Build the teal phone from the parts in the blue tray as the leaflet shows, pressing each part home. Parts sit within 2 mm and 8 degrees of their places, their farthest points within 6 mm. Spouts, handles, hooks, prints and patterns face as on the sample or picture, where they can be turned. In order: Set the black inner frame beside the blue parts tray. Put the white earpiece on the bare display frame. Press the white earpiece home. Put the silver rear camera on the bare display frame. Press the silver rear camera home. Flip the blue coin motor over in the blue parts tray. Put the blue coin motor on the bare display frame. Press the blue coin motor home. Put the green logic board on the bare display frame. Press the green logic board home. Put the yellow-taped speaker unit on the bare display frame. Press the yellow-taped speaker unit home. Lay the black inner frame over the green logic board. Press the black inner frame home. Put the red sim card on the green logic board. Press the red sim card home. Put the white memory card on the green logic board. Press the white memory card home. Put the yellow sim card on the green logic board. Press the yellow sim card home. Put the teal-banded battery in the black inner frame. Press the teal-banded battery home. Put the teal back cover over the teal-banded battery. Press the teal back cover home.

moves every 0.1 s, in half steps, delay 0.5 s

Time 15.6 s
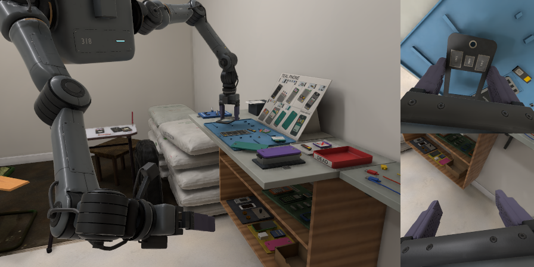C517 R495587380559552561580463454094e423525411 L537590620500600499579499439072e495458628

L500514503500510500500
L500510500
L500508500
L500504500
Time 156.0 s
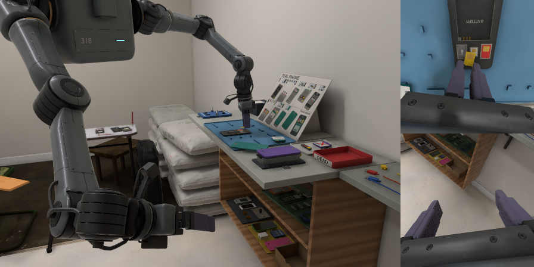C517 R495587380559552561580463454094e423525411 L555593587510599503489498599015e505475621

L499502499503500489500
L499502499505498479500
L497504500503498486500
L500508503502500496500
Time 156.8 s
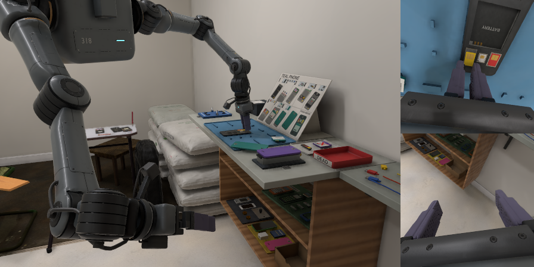C517 R495587380559552561580463454094e423525411 L555595586520598505474500596015e504475622

L501504501
hold
L500502500
hold
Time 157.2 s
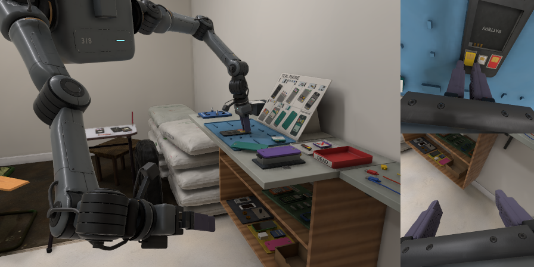C517 R495587380559552561580463454094e423525411 L555596586520598506474500597015e505476622

hold
L500500500499500499510
L500500500499500499503
hold
hold
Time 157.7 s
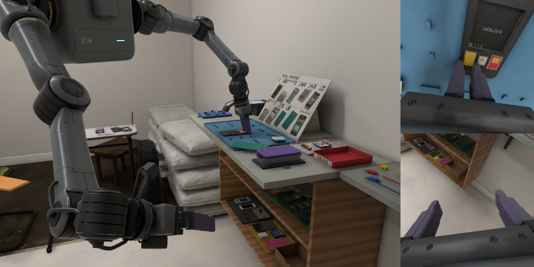C517 R495587380559552561580463454094e423525411 L556597586520598506474500597015e505476622

L501500501500500500497
L500500500
hold
hold
L500496500501500499497
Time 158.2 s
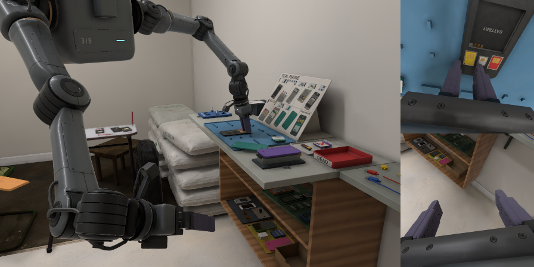C517 R495587380559552561580463454094e423525411 L556596586521598505474501597020e504476622

L500490500
L501490499
hold
L500500500499500501496
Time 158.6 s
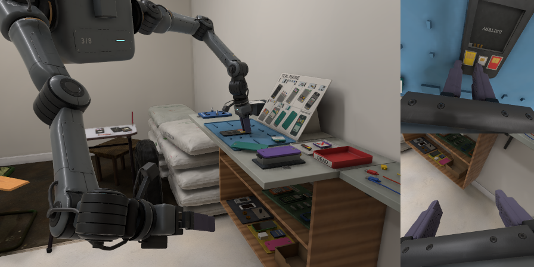C517 R495587380559552561580463454094e423525411 L556596586521598505474501597022e504476622

hold
hold
hold
L490502496498500513483
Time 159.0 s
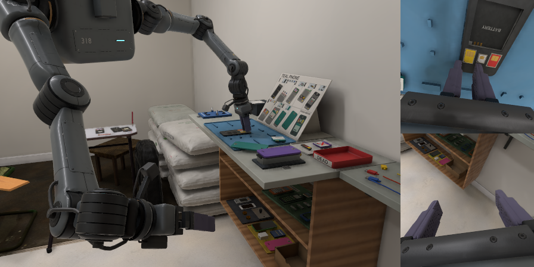C517 R495587380559552561580463454094e423525411 L556595586521598506474500597021e504475622

L482504495495500524500
L480506494492500527500
L480506497494500525500
L487506495497500517500
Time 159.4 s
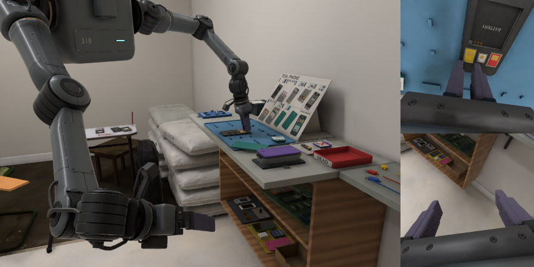C517 R495587380559552561580463454094e423525411 L556595586521598505474501597017e504475622

L496504498
L497506500
L499510501
L497512500
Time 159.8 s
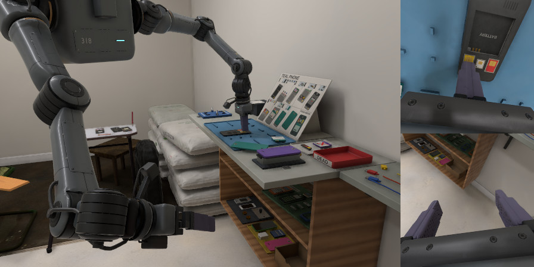C517 R495587380559552561580463454094e423525411 L553596585507600501474500597000e506477621

L494516500
L493520501
L492524500
L492528500
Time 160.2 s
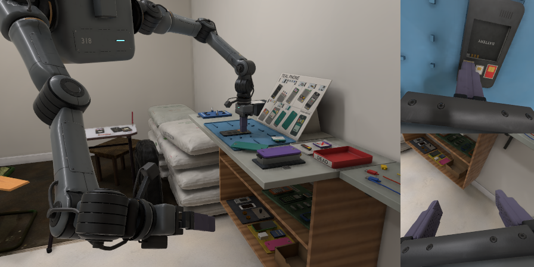C517 R495587380559552561580463454094e423525411 L551597585500600500474500596000e507479619

L489530500
hold
L489528500
L494518500
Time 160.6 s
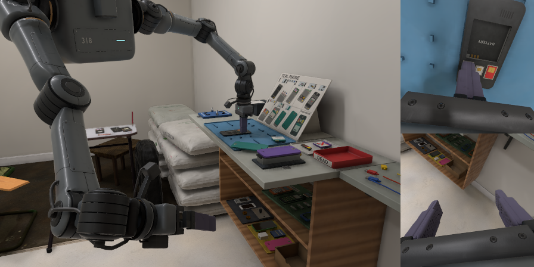C517 R495587380560552561580463454094e423525411 L551597585500600500474500596000e507479619

L497508500
L497506500
hold
hold
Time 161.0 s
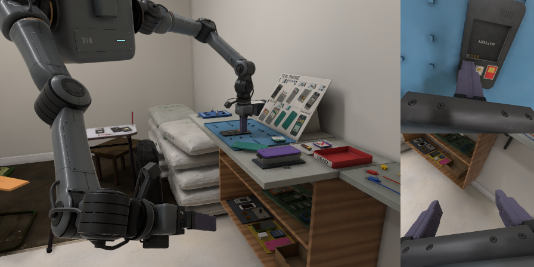C517 R495587381560552561580463454094e423525411 L551597585500600500474500596000e507479619

hold
L497498500500500500540
L499490499500504500540
L510478490500522500540
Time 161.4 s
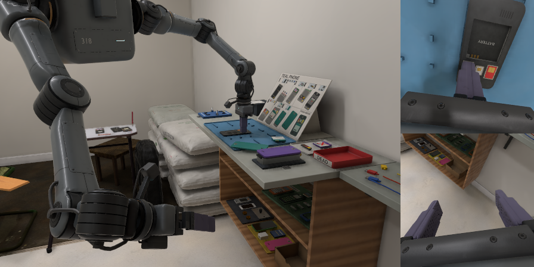C517 R495587380559552561580463454094e423525411 L551597585500600500474500596000e507479619

L523468481500544500540
L535470467500562500540
L541478459500572500540
L548486454500574500537
L549490453500574500500
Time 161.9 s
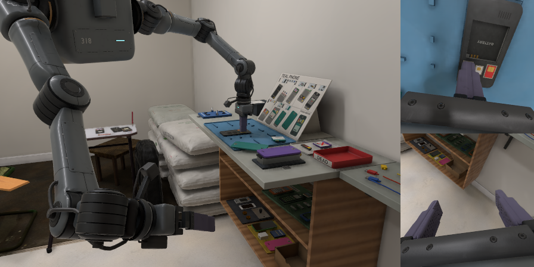C517 R494587380559552561580463454094e423525411 L551595584500600500481500598000e507478619

L549492453501574499500
L549496453501576499500e535514450
L549500453500576500500e532516447
L551500455500574500500e531520443
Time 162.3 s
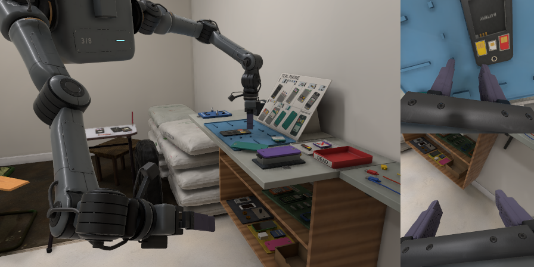C517 R495587380559552561580463454094e423525411 L560589575500600500532500595058e511482614

L546504456500574500500e531514440
L546506453500574500500
L542508460501566499500
L533510468501554499500
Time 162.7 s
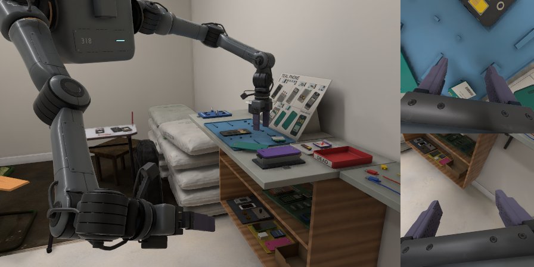C517 R495587380559552561580463454094e423525411 L570588566500600500574500567066e517485607

L517508483500530500500
L504504496499510499500
hold
L499502501
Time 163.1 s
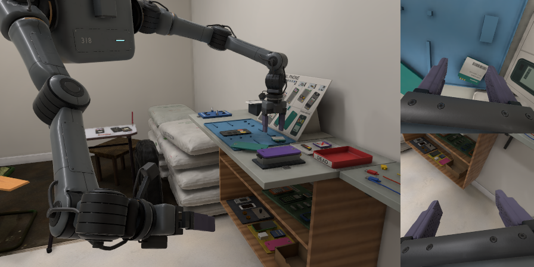C517 R495587380559552561580463454094e423525411 L582590555500600500599500511066e525489590

hold
hold
L503512497501500501495
L504524496
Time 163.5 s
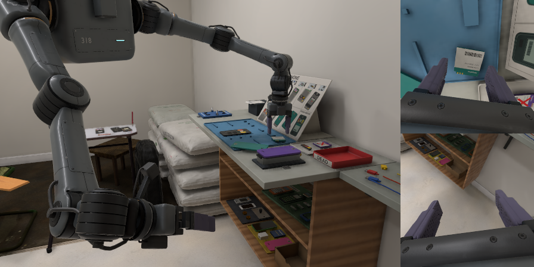C517 R495587380559552561580463454094e423525411 L584591553500600500600500497066e526490586

L503524494
L500518500
L501512501
L501510501
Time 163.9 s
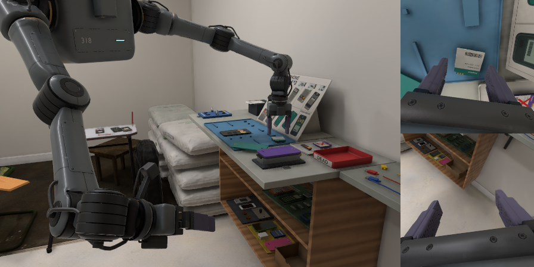C517 R495587380559552561580463454094e423525411 L584592553500600500600500497066e527491585

L500506500
hold
hold
hold
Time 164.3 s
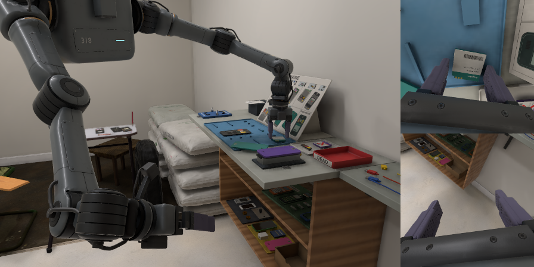C517 R495587380559552561580463454094e423525411 L585596553500600500600500497061e527493582

L500500500500500500487
hold
hold
hold
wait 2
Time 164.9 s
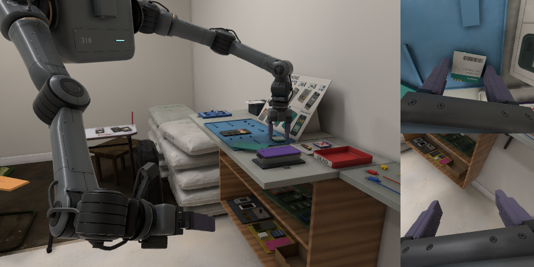C517 R495587380559552561580463454094e423525411 L585597553500600500600500497061e527493582

L500500500500500500496
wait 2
L500496500
L500492500
L500484500
L497476503500496500500
L481472515500476500500
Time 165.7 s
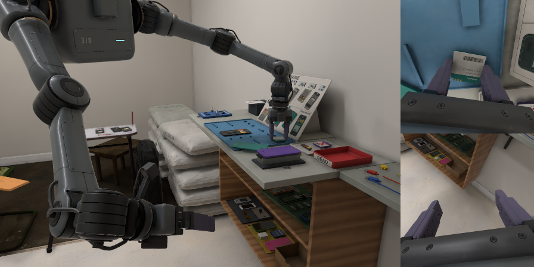C517 R495587380559552561580463454094e423525411 L585597553500600500600500497051e527493582

L463476527500456500500
L445484541500440500500
L437488547500430500500
L434492549499426501500
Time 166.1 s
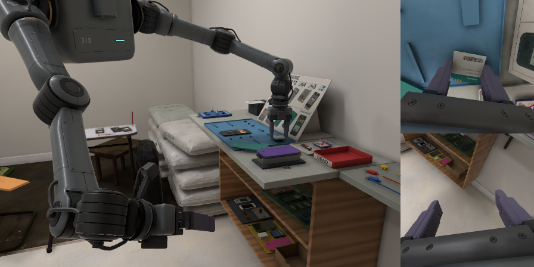C517 R495587380559552561580463454094e423525411 L584594553500600500600500498051e527493583

L434496549499426501500
L434498549500424500500
L434500549500424500500
L435502548499426501500
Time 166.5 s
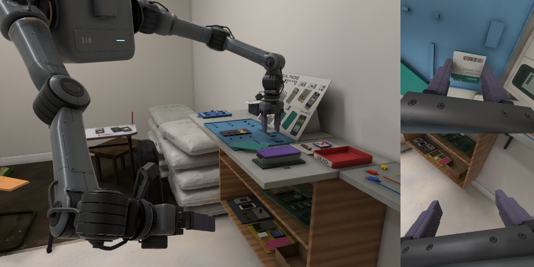C517 R495587380559552561580463454094e423525411 L573589561500600501591499541051e520488600

L435506548499426501500
L435510548500424500500
L435514548500426500500
L445520541499436499500
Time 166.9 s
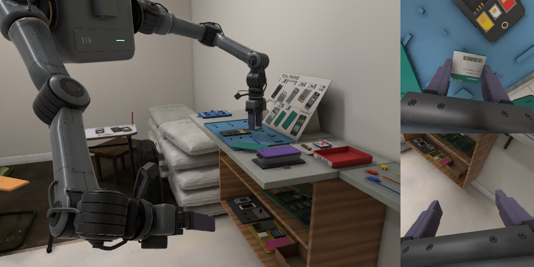C517 R495587380559552561580463454094e423525411 L558589572500600501554499584051e511482614

L458526532500448500500
L478518518499470501500
L494508506500490500500
hold
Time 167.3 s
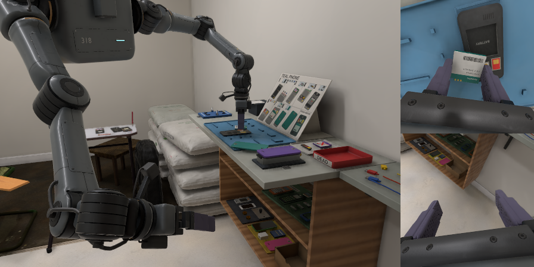C517 R495587380559552561580463454094e423525411 L544591582500600501500499600051e504474622

L500500500500500500500
hold
L500500500
hold
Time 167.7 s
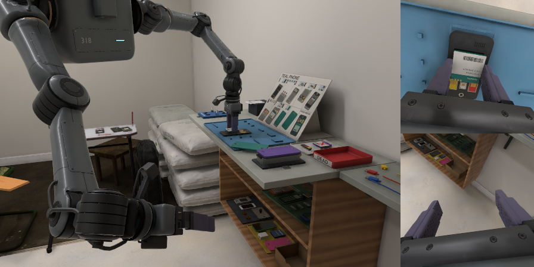C517 R495587380559552561580463454094e423525411 L538594587500600500475500597051e502471624

hold
L503502500
L503506500
L500512500
L499512501
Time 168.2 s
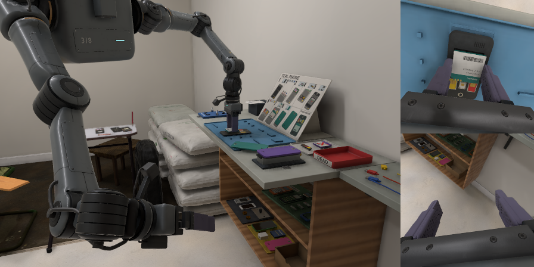C517 R495587380559552561580463454094e423525411 L538595587500600500475500597051e502472624

L500508500
L500506500
L500506500
L500506500
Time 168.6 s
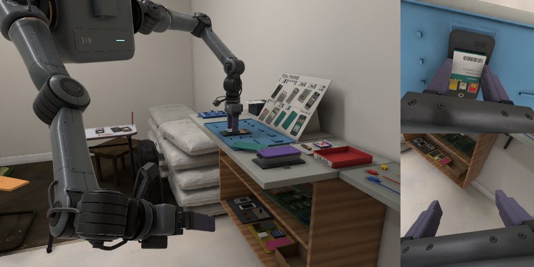C517 R495587380559552561580463454094e423525411 L538596587500600500475500597051e502472624

L500506500
hold
hold
L499502501500500500510
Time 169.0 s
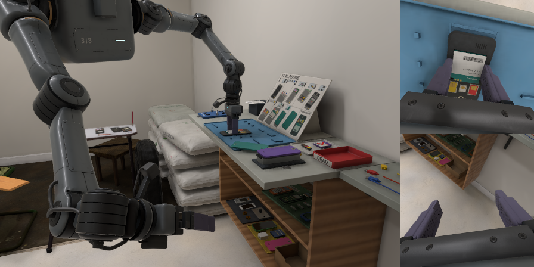C517 R495587380559552561580463454094e423525411 L538597587500600500475500597051e503473624

L500500500500500500505
hold
hold
L500500500
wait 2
L500498500
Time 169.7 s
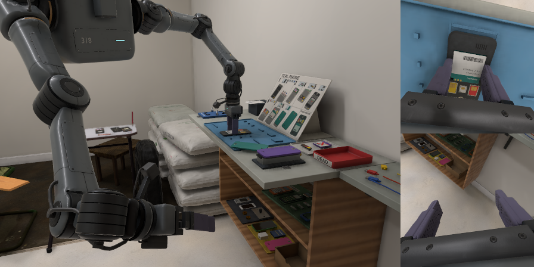C517 R495587380559552561580463454094e423525411 L538597586500600500475500597051e503474623

L500490500
L500484500
L500490500
hold
hold
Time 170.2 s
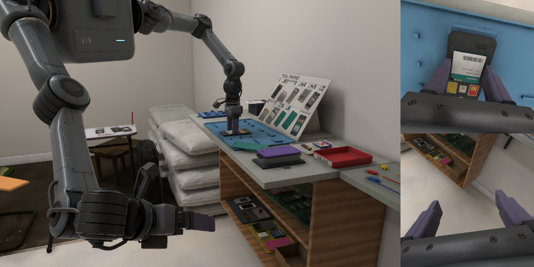C517 R495587380559552561580463454094e423525411 L538597587500600500475500597056e503473623

L500500500500500500465
L500502500
L500504500
L500506500
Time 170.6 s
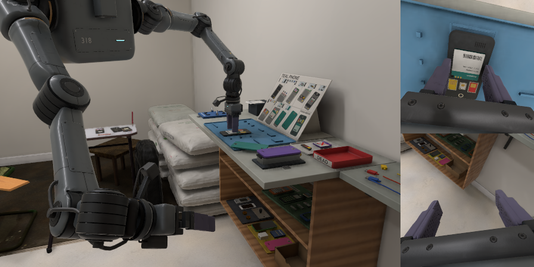C517 R495587380559552561580463454094e423525411 L538595587500600500475500597056e502472624

L500506500
L500504500
L499506499
L497510500
L497512500
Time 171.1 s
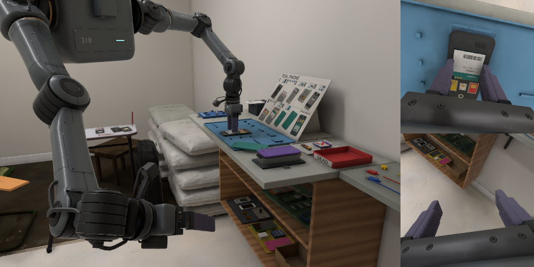C517 R495587380559552561580463454094e423525411 L538596587500600500475500597039e502472624

L494516500
L493520501
L492524500
L490528501
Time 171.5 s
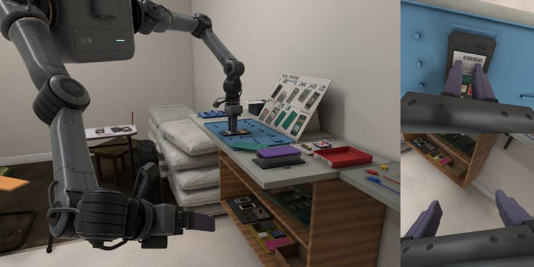C517 R495587380559552561580463454094e423525411 L538597586500600500475500597021e503473624

L490530501
hold
hold
L494518500
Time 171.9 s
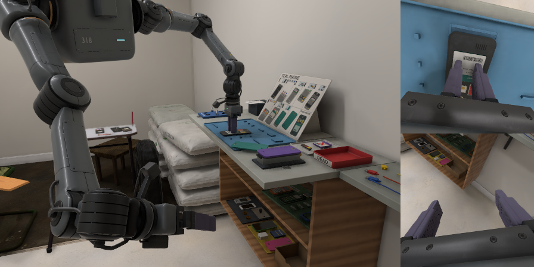C517 R495587380560552561580463454094e423525411 L538597586500600500475500597021e503473623

L497508500
L499506501
hold
hold
hold
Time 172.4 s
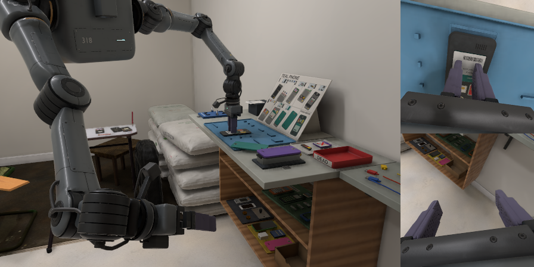C517 R495587380559552561580463454094e423525411 L538597586500600500475500597021e503473624

L499498501500500500540
L499488496500502500540
L506474475500510500540
L513464449500520500540
L514470428500528500540
L518480414500532500540
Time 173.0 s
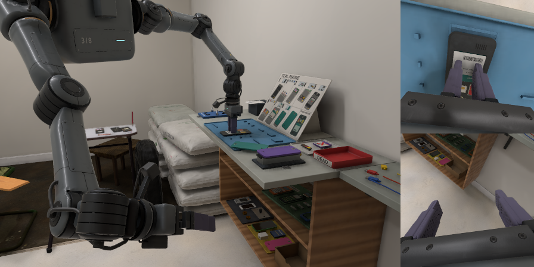C517 R495587380559552561580463454094e423525411 L538597586500600500475500597021e503473624

L521488409500532500532e538542458
L522492407500534500500
L522494407500534500500
L518502408500534500500
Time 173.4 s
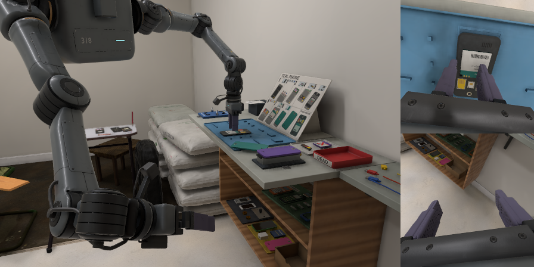C517 R495587380559552561580463454094e423525411 L539592581500600500482500598044e503473623

L519506407500534500500
L521508409500532500500
L517514420500528500500
L513520435500524500500
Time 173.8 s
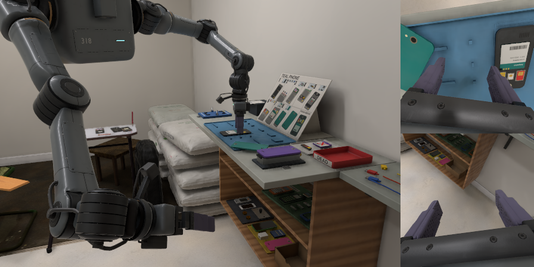C517 R495587380559552561580463454094e423525411 L544588561500600500508500600082e511481615

L507516463501514499500
L503508489
hold
hold
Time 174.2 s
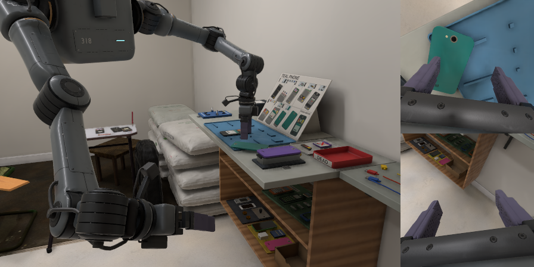C517 R495587380559552561580463454094e423525411 L549590538500600500536500593090e520493597

hold
hold
L496506501499502501495
L494514503
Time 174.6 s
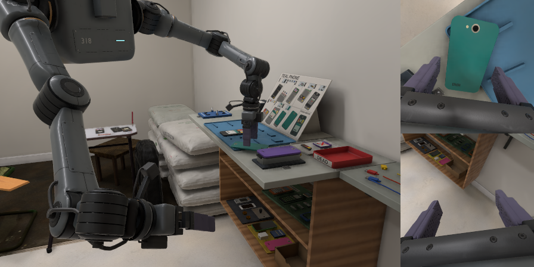C517 R495587380559553561580463454094e423525411 L550592531500600500544499590090e522495592

L496516501
L499516499
L500514500
L501510501
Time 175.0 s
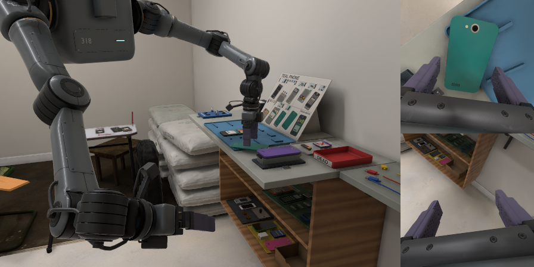C517 R495587380559552561580463454094e423525411 L550593532500600500544500590090e522495593

L500506500
hold
hold
hold
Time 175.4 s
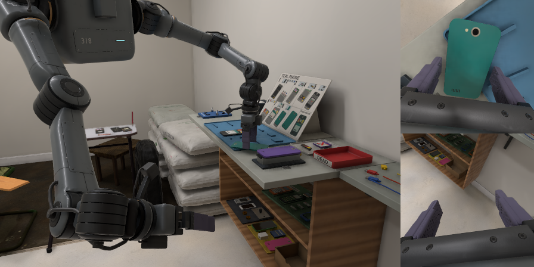C517 R495587380559552561580463454094e423525411 L550596532500600500545500590085e522496592

L501500501500500500487
hold
L500500500
hold
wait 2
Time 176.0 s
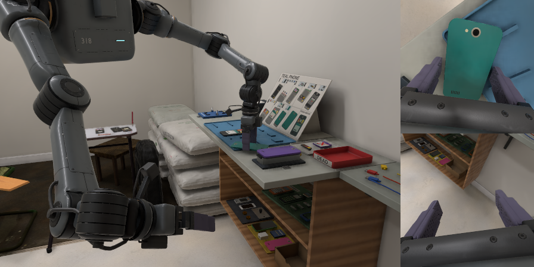C517 R495587380559552561580463454094e423525411 L550597532500600500545500589085e522497592

L500500500500500500495
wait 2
L500496500
L500490500
L500482500
L500478503500504500500
L500476511500522500500
L498478521500544500500
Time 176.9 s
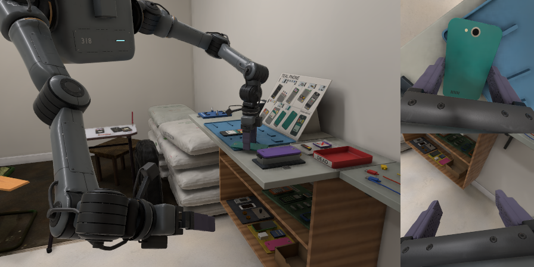C517 R495587380559552561580463454094e423525411 L550597532500600500545500590075e522497592

L496484534500560500500e495472527
L495488544500570500500
L495490549500574500500
L493494551500574500500
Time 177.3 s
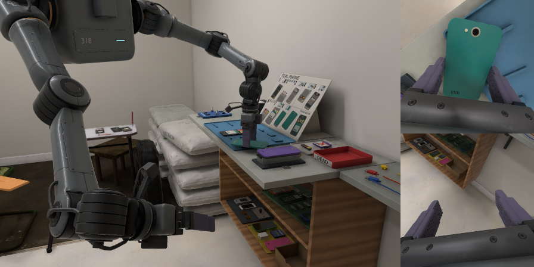C517 R495587380559552561580463454094e423525411 L550594532500600500546500589075e522496593

L495496552500574500500
L496496551500574500500
L495498549500574500500
L496498551501574499500
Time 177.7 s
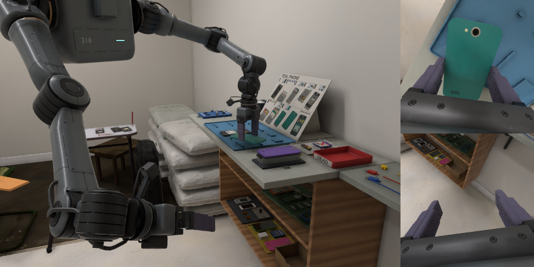C517 R495587380559552561580463454094e423525411 L549590539500600500579500561075e520490599

L495500552501574499500
L493502551500574500500
L493504551500576500500
L496506551500576500500
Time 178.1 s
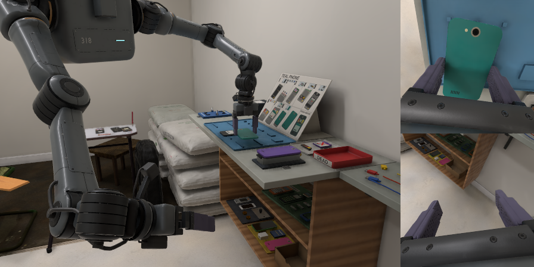C517 R495587380559552561580463454094e423525411 L547589551500600500600500509075e516485607

L496508548500574500500
L496510545500572500500
L495512538500566500500
L496514528500554500500
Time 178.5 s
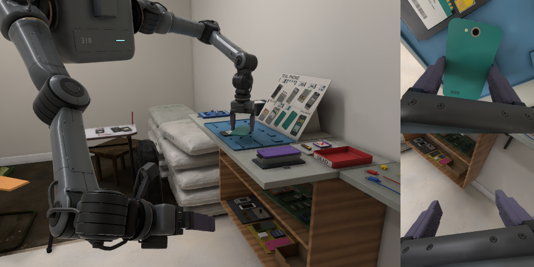C517 R495587380559552561580463454094e423525411 L546589563500600500585500447075e510480616

L498510516500530500500
L501506504
hold
L500500500500500500500
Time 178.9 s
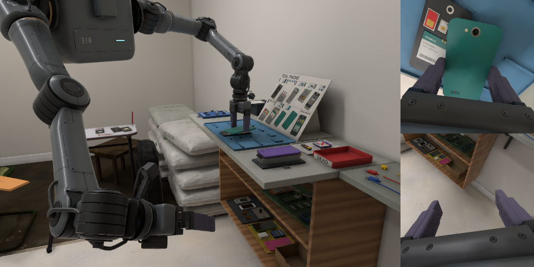C517 R495587380559552561580463454094e423525411 L545591574500600500544500410075e507477620

hold
L500500500
L500500500
L495502513
